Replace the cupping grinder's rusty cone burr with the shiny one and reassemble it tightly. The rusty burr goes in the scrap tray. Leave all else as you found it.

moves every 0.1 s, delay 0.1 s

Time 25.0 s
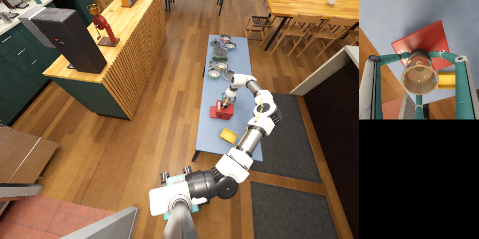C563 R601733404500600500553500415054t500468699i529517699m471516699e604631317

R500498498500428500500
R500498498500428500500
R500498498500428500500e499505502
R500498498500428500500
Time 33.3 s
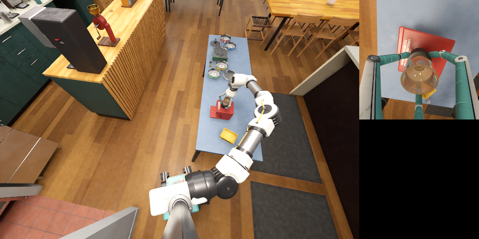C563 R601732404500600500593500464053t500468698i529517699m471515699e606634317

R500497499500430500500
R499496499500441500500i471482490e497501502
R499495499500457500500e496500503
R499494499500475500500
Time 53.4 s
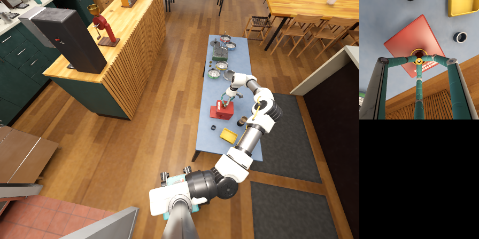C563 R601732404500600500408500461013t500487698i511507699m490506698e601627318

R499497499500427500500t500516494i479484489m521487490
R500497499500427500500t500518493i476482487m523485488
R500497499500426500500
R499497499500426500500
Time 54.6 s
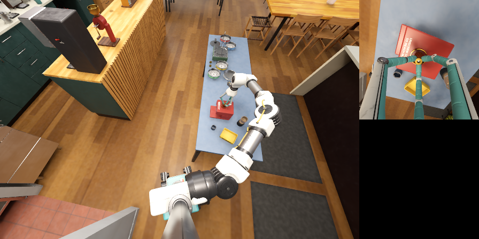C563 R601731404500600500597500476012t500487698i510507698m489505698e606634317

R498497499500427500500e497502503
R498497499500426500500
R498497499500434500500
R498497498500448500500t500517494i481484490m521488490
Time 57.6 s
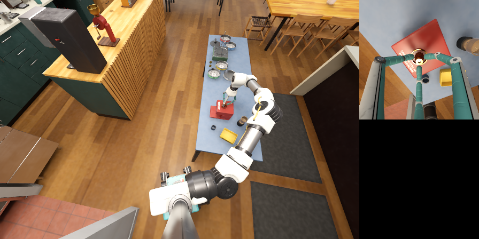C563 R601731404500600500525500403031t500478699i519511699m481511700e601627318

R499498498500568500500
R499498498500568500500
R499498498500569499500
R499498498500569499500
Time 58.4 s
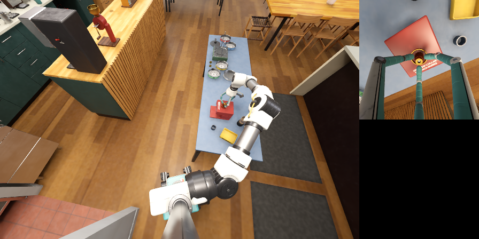C563 R601731404500600500404500473031t500478699i519511699m481511700e595622320

R499498498500569499500
R499499498500568500500e500507503
R499498498500566500500e500506503
R499498498500555500500e505509501
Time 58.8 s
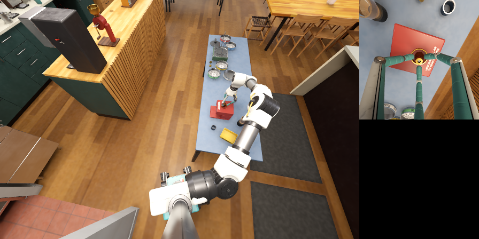C563 R601731404500600500412500548031t500478699i519511699m481511700e593620321

R499498498500541500500
R499498499500524500500
hold
hold
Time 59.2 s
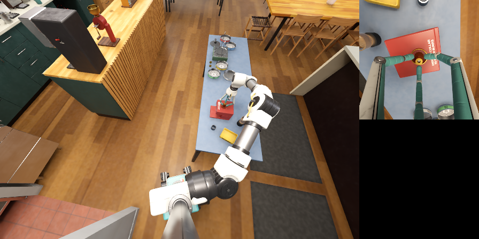C563 R601731404500600500442500581031t500478699i519511699m481511700e594621321

hold
hold
R499499498t500503500i498499500m503498500
Rt500505500i496498500m505497500
Rt500505500
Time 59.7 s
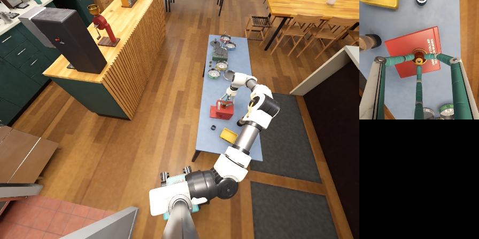C563 R601731404500600500443500582027t500480699i518510699m483510700e594621321

R499498498500498500500t500505500i496498500m505497500
R499498498500497500500t500505500i496498500m504498500
R499498498500494500500t500503500i496498500
R499498498500487500500t500504499i496498499m505497498
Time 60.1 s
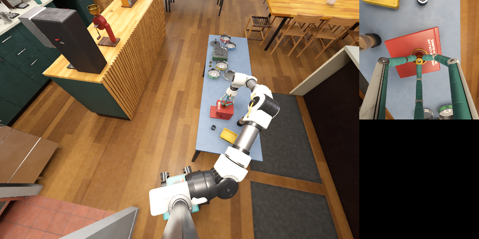C563 R601731404500600500441500581016t500486700i513508699m488507700e594621321

R499498498500477500500t500507497i491495496m511494495
R499498498500460500500t500508497i491494496m512494495
R499498498501446500500
R499498498501436500500t500508497i491493496m513495495
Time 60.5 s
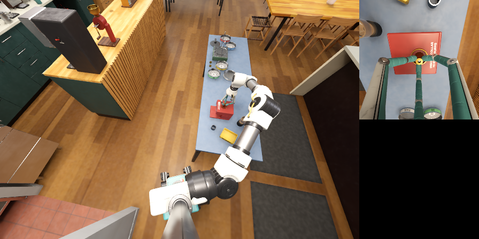C563 R601731404500600500420500560014t500487699i511508699m488506699e595622320

R498498498500432500500i490492496e512516498
R499498498500431500500
R499498498500431500500
R499498498500431500500
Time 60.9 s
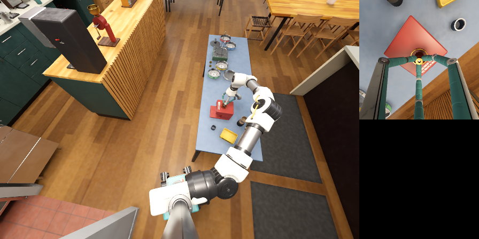C563 R601731404500600500401500489013t500487699i512507699m489506699e599624319

R499497498500430500500
R499498498500430500500
R499498498500430500500
R499498498500431500500
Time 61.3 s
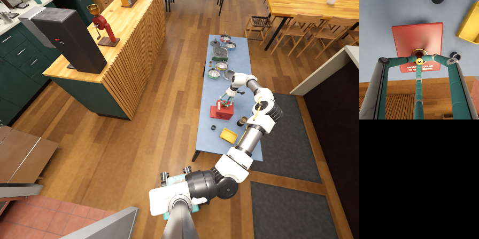C563 R601731404500600500438500422013t500487699i512507699m489506699e601627318

R499497498500431500500t500507498i491493496m512496496
R499497498500431500500
R500497498500430500500
R500498498500430500500t500508497i490492495m513496495e506514500
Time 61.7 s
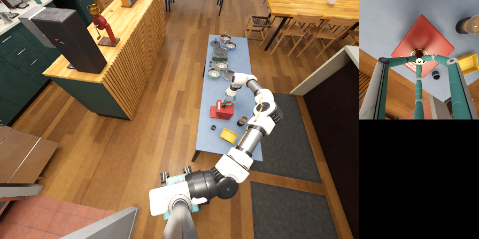C563 R601731404500600500511500401013t500487699i512507699m489506699e603629318

R500498498500430500500
R500498498500431500500t500509497i489492495m514495495
R499497498500431500500t500510497i488491495m516494494
R499497499500431500500t500512496i486491494m518493493
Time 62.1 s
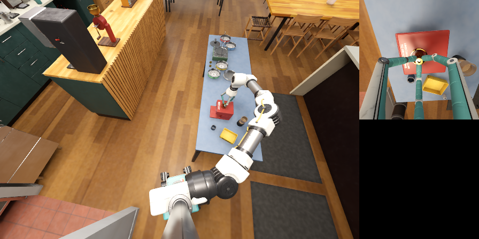C563 R601731404500600500578500438013t500487699i511507698m489506699e605632317

R499497499500430500500
R500497499500430501500t500509497i489492495m515495495
R499497499500430501500t500511497i487491495m517494494
R499497499500430500500t500511496i486490494m518494493
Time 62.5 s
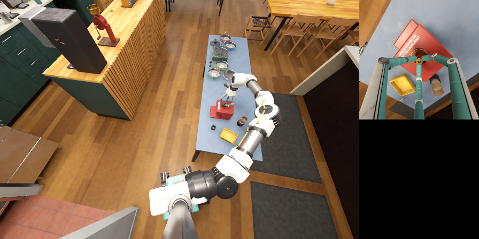C563 R601731404500600500599500511013t500487699i511507698m489506699e606634317

R499497499500433500500t500512496
R499497499500444500500i486491494
R499498499500459500500
R499497499500476500500
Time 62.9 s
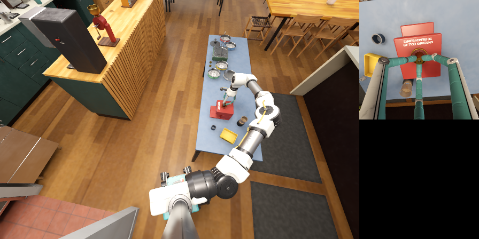C563 R601731404500600500568500574013t500487699i512506698m489506699e607635316

R498497499500488500500
hold
hold
hold
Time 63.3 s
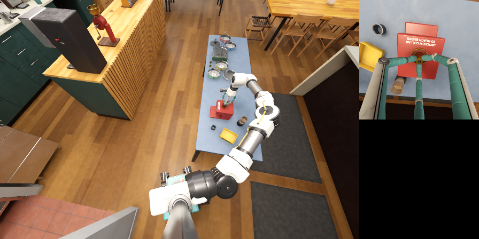C563 R601731404500600500556500583013t500487699i512506698m490506699e607636317

R498497499501501500500t500509497i489494496m513495496
R498497499501503500500t500503499i496498499m504498499
R499497499501505500500t500499500i501500500m499500500
R499498499500509500500t500499500i501500500m499501500
R498498499500517500500t500499500i502501500
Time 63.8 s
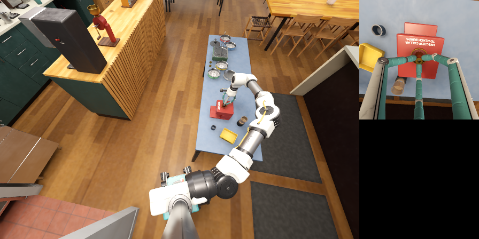C563 R601731404500600500558500581016t500485699i513506699m488506699e607635316

R498498498500528500500t500498500i502502500m499501500e493496505
R499498498500544500500t500495500i505503500m495503500
R499498497500558500500t500494500i504503500m494504499
R499498498500568500500t500496500m495503500
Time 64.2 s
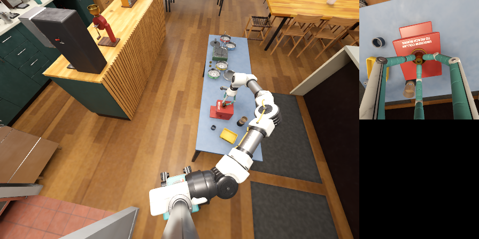C563 R601731404500600500582500557025t500481699i517509699m484509699e606633317

R499499498501572500500
R499499498500573499500
R499498498500573499500
R499498498500574499500
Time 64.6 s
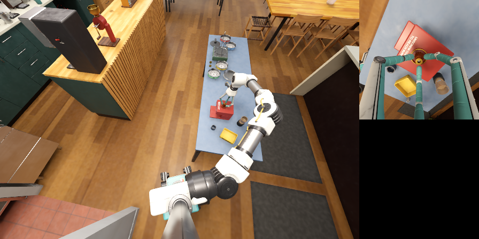C563 R601731404500600500598500480030t500478699i518510699m481511699e604631317

R499498498501574500500
R499498498501574500500
R499498498501573500500
R499499498500573500500e493500506
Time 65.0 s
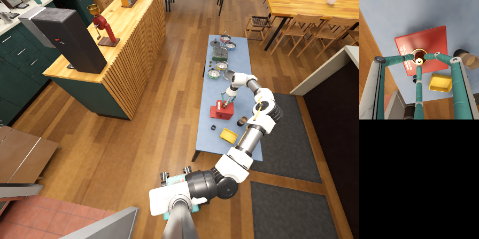C563 R601731404500600500551500414030t500478699i518510699m481511699e602627318

R499499499500573499500
R499498499500574499500
R499498498500574499500
R499497498500574500500e492498504
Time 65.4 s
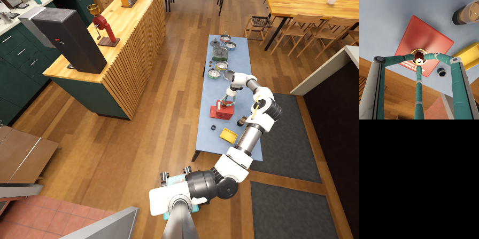C563 R601731404500600500471500404030t500478699i518510699m481511699e599625319

R499498498501573500500
R499499498501573500500
R499499498500573499500
R499498498500574500500e490499506
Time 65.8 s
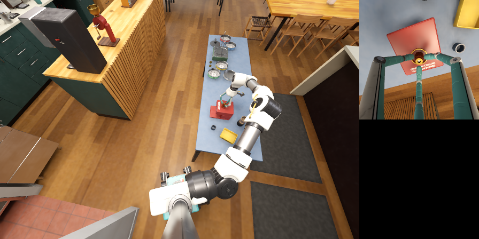C563 R601731404500600500410500456030t500478699i518510699m481511699e596622320

R499497499500574500500e495503504
R499498498500574500500e499505503
R500498498500571500500e502507502
R499499498500558500500
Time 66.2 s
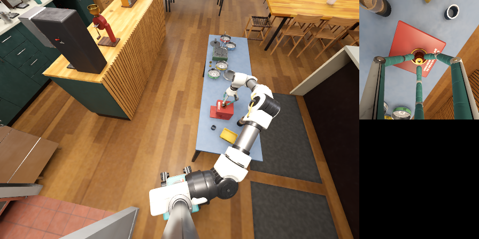C563 R601731404500600500407500537030t500478699i518510699m481511699e594620321

R499499498500543500500
R499499498500525499500
hold
hold
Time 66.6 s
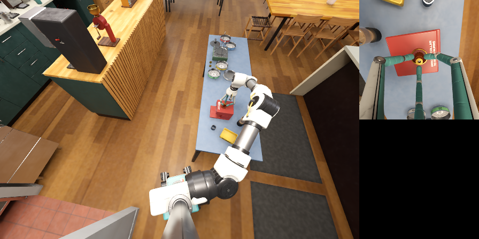C563 R601731404500600500435500576030t500478699i518510699m481511699e593620321

hold
hold
Rt500502500i499500500m502499500
R499498498500499500500t500507500i494497500m507496500
Rt500505500i497498500m504498500
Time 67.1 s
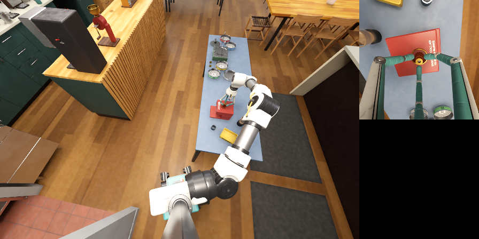C563 R601731404500600500436500577028t500480699i518510699m482511699e593620321

R500498498500498500500t500504500i497498500m504498500
R500498498500497500500t500504500i497498500m504498500
R499498498500494500500
R499498498500486500500t500499500i499500500m501499500
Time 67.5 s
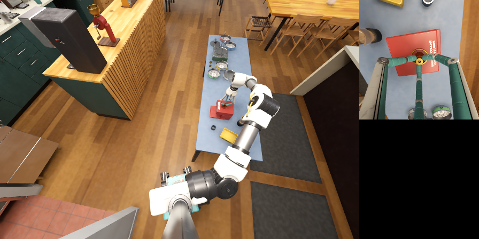C563 R601731404500600500434500575016t500486699i513508699m488507700e593620321

R499498499500476500500t500504498i494496498m507496497e509512499
R499498499500461500500t500510496i488493495m514492494
R499498498500447501500t500508497i490494496m512494495
R499498498500438501500i491494496
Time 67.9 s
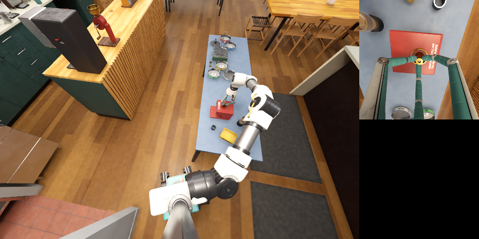C563 R601731404500600500415500552013t500487698i511508699m488505699e595621320

R499498498500434500500i491493496m512496496
R499498498500433500500m512497496
R499498498500432500500
R499498498500432500500
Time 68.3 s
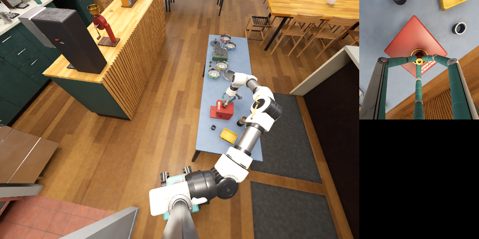C563 R601731404500600500402500481013t500487698i511508699m488505699e598624319

R499497498500432500500
R499497498500432500500
R499497498500432500500
R499498498500432500500i492492496m513498496
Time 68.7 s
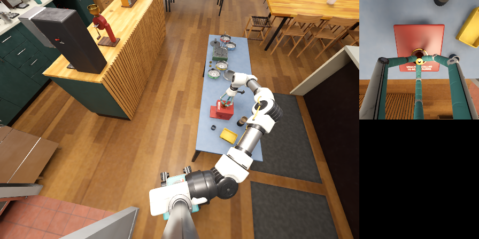C563 R601731404500600500442500418013t500487698i511508698m488505699e601627318

R499498498500432500500
R499498498500432500500
R500497498500432500500
R500497498500432500500t500509497i489491495m515496494
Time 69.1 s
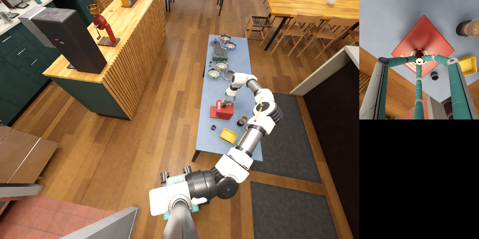C563 R601731404500600500516500401013t500487698i512507698m488506699e603629318

R500497498500432500500t500510497i487490495m517495494e506514500
R500498498500432500500t500511496i486490494m518494493
R500498498500432500500
R500497498500432500500m517495494
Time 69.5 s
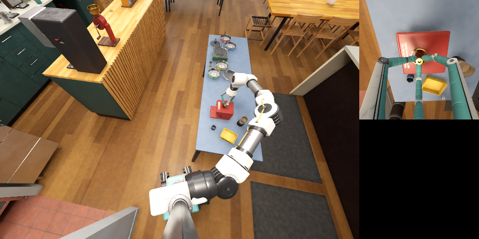C563 R601731404500600500580500440013t500487698i511507698m489505699e605631317

R500497499500432500500
R500497499500432500500
R500497499500432500500e499505503
R500497499500432500500
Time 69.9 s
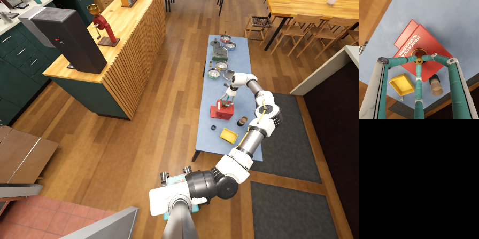C563 R601730404500600500599500512013t500487698i512507698m489505699e606633316

R500497499500434500500
R499497499500445500500
R499497499500459500500
R499497499500476500500
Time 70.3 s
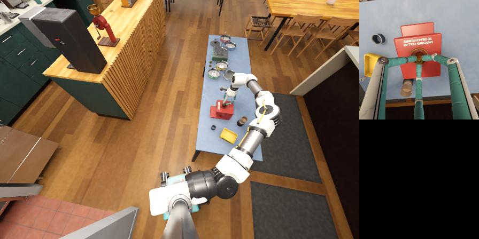C563 R601731404500600500568500573013t500487698i512506698m489505699e607634316

hold
hold
R499497499500499500500
hold
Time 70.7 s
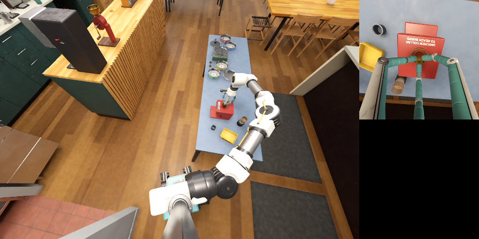C563 R601731404500600500556500583013t500487698i512506698m489505699e607634316

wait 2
R499498499500501500500t500506498i492496497m508498497
R499498499500503500500t500500501i500500501m500500501
R499498499501505500500t500499500i501500500m499501500
R499498499501509500500t500499500i501501500m499501500
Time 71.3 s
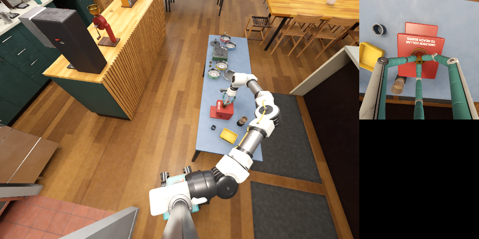C563 R601731404500600500556500583014t500486699i513507699m489505699e607634317

R499498498500517500500t500499499i502501499m499501499
R498498498500528500500t500498500i502502500m498502500
R498498498500543500500t500495500i504503500m494504500
R498498498500556500500t500494501
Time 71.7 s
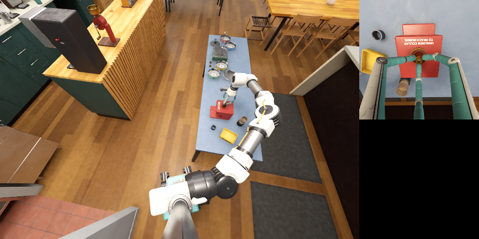C563 R601731404500600500569500572019t500484698i515508699m487507699e606634317

R499498498500565500500t500497501i503502501
R499498498500569500500
R499498498501570499500m499501500e497500503
R499498498501570499500
